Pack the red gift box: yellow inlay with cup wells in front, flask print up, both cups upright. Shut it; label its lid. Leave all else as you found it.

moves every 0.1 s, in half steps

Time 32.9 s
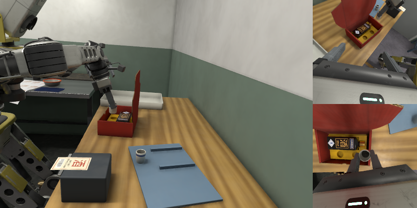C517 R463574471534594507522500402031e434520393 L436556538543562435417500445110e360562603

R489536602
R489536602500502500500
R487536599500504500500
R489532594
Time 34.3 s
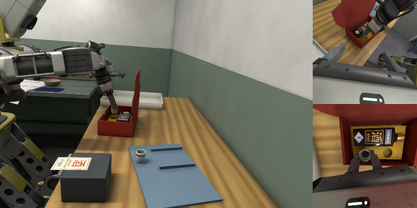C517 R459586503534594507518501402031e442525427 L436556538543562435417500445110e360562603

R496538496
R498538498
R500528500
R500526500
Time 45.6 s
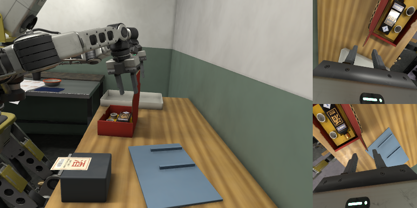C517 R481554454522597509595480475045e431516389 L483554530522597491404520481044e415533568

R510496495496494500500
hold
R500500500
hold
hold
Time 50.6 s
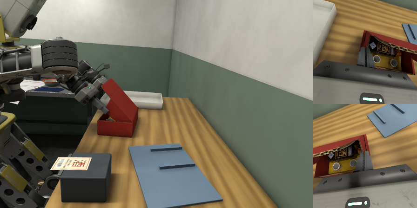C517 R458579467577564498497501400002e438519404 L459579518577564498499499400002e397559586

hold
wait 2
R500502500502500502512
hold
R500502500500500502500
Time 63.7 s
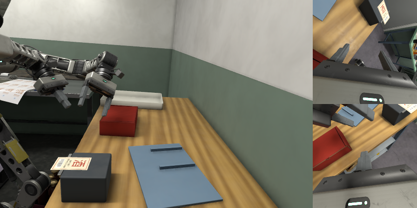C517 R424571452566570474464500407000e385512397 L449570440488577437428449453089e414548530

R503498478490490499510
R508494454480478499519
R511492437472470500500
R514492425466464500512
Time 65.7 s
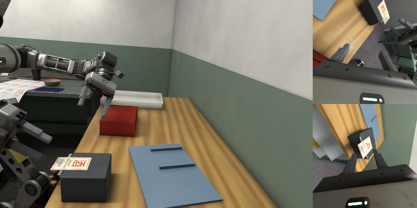C517 R435577381586551508551414499050e325532346 L449570440488577437428449453089e414548530

R501506482488488499500e492506500
Re498506500
hold
R500500500500500502500
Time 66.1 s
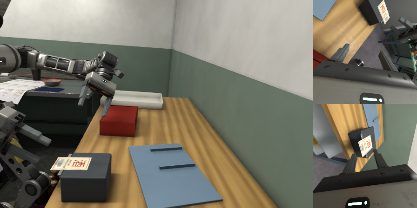C517 R435578379585551509551414504050e324533346 L449570440488577437428449453089e414548530

hold
hold
hold
R514508501
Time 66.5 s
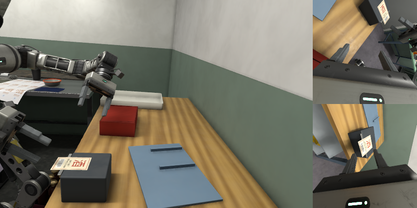C517 R436578379585552509552415504050e324533346 L449570440488577437428449453089e414548530

R528516501
R534520504
R534520504
R532520504
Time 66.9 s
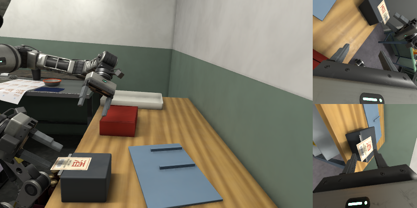C517 R443582380585552509552415504050e332532347 L449570440488577437428449453089e414548530

R528516501
R516508501
R504502500
hold
hold
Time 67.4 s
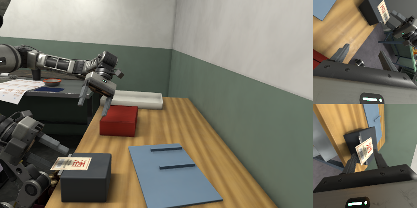C517 R446584380585552509552415504050e336533347 L449570440488577437428449453089e414548530

R500500500500500500460
R500500500500500500460
R500500500500500500460
R508494500500500498486
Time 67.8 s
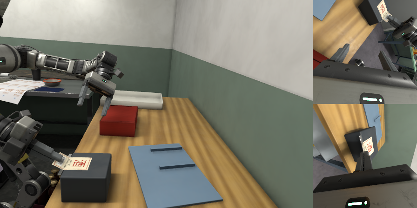C517 R445583380585552509552414504000e336533347 L449570440488577437428449453089e414548530

hold
hold
hold
hold
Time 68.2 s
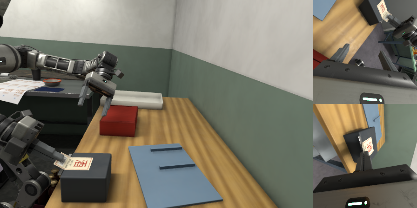C517 R446583380585552509552414504000e336533347 L449570440488577437428449453089e414548530

R496478500 L515498525500490500479
R492452500 L531496550500478502460
R488438499 L542494572500470502460
R488436503 L550494583502466502460
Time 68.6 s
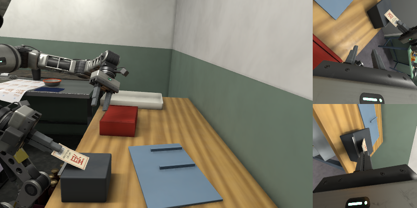C517 R444575380585552509552414504000e333530347 L455569450496577436436449443042e413549538

R487442527 L555494589502464504500
R485450557 L553492589502462504487
R486474583500502500500e528482507 L553494589502462502500
R487494599e549480515 L553494589502464502500
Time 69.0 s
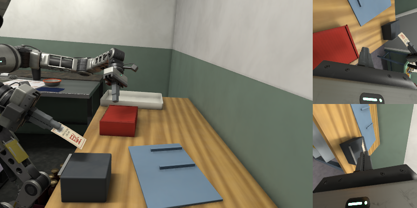C517 R441565391585552509552415504000e334526348 L467568470513577438456448426000e410547551

R488504606500504500500 L553494591502464502500
R490506606 L553494587502464502500
R496508606 L544496572502470502500
R504508606500502500500e594488547 L531496554502478502500
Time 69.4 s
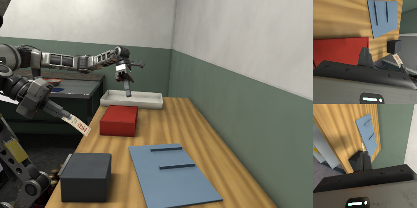C517 R439566415585552507552415503000e350524354 L478566488527579444478449417000e407546559

R510508605e597484561 L516498529500488502500
R516508605e594488571 L506500508500496500500
R523508603e588492579
R529508602500502498500e582498584
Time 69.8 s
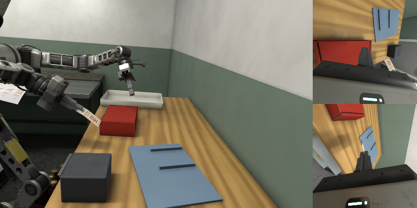C517 R442568438585552506552415502000e371521369 L480566492529579446483449416000e407545560

R533510600e573504590
R535508600
R539508600
R541508598500500500500
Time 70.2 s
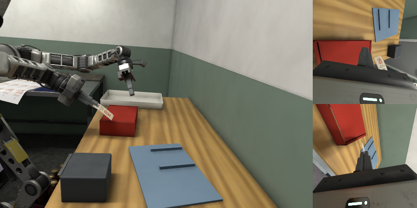C517 R450570460586551505551414502000e386523390 L480566492529579446482449416000e407545560

R541510596
R543510596500500500500
R543510594e521514601
R539508588500500500500
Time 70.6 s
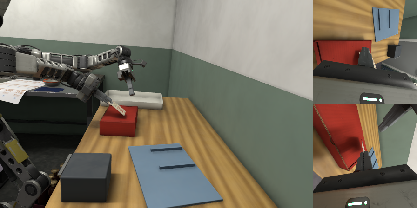C517 R459572482585552504552414502000e392527413 L480566492529579446482449416000e407545560

R529506566
R518504541
R511500521
R506500508
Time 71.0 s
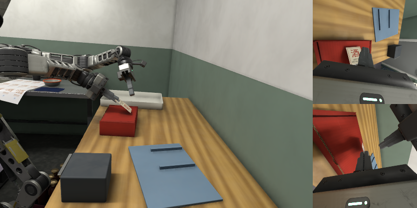C517 R464573493585552504552414502000e393529424 L480566492529579446482449416000e407545560

hold
hold
R500500500
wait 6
R496516502 L496522502
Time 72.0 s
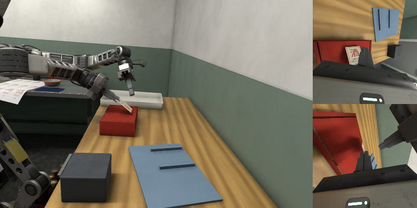C517 R464573493585552504552414502000e393529424 L480566492529579446482449416000e407545560

R492532502502500500500 L492546502
R488538503 L492558502
R486536501 L492556500
R484536501 L494554500
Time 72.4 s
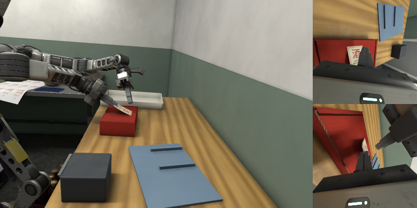C517 R462581493585552504552414501000e393533425 L478577492529579446482449416000e405550563

R488532499 L496552500
R494518500 L498544500
R498504500500500500513 L500532500
R496496500 L500516500
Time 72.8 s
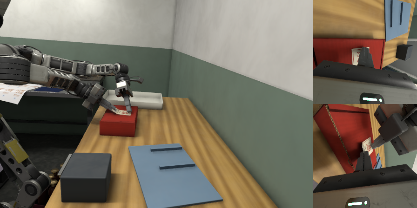C517 R460585493586552505552414501007e393535425 L478587492529579446482449416000e404554564

R496492500
R498492498 L500508500
R496496500
R480500499
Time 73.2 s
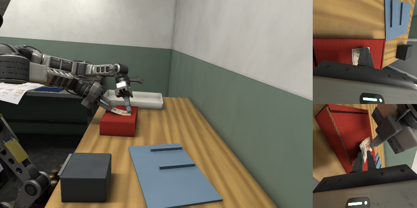C517 R459583493586552505552414501013e393534424 L478587492530578445482448416000e403555564

R460502500
R444504499
R438510499
R462524500
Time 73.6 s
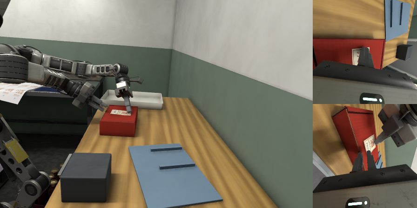C517 R447584493586551505551414501013e393534422 L478587492530578445482448416000e403555564

R490536499
R506540500
R508534500 L498508500
R506520500 L482506499
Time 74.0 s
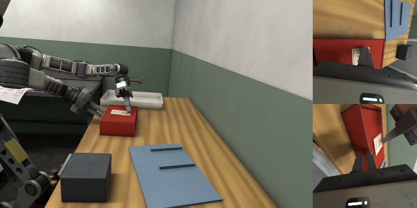C517 R447592493586551505551414501013e393538423 L478587492530578445482448416000e403555564

L464506498
L458508498
R502502500 L460508498
L460508498
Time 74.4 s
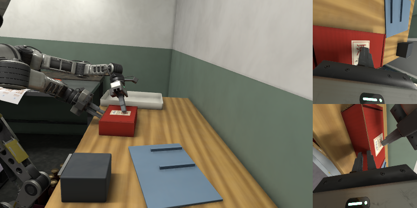C517 R447593493586551505551414501013e393539423 L471586492531578446482449416000e400555569

L460508498
L460508498
L460508500
L462508498
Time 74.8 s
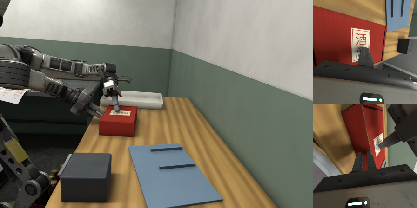C517 R447593493586551505551414501014e393539423 L463587492531578446482449416000e397555573

L464508498
L474508499
L488508499
hold
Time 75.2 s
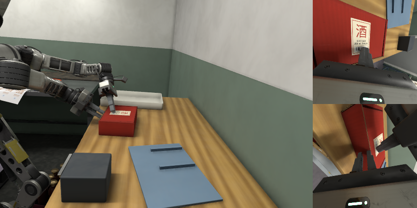C517 R447593493586551505551414501013e393539423 L459587492530578445482449416000e395555575

hold
R480484495500500500503 L496480498
R460466490500500500534 L496452500502500504510
R461448476 L498424504500500500500
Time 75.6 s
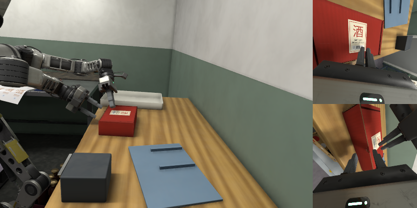C517 R441588491586551505551414501048e393536421 L458580492529579446483449416011e396553575

R474440463500502500531 L495416512500500500534
R482436457e494452458 L491422526
R486440459500500500515 L486434535500500500529
R490454467 L484440539
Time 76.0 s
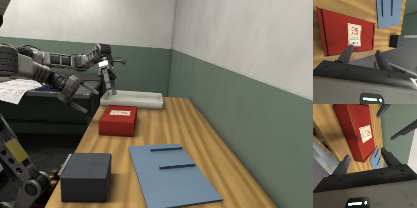C517 R437574482586551504551414501090e392527412 L456563498530579446483449416067e396547578

R493468478 L486446537500500500513
R497484488 L488460529
L491474520
L497486510
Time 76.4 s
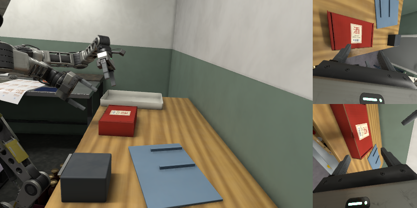C517 R437571480586551504551414501090e391524408 L453555503530579446483449416080e393543581

L500494504
hold
R500500500
hold
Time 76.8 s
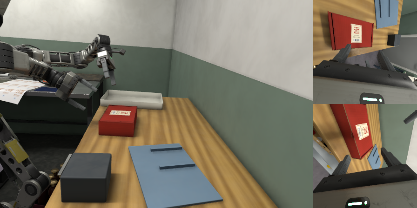C517 R437571480586551504551414501090e391524408 L453555504530579446483449416080e393543581

hold
hold
hold
hold
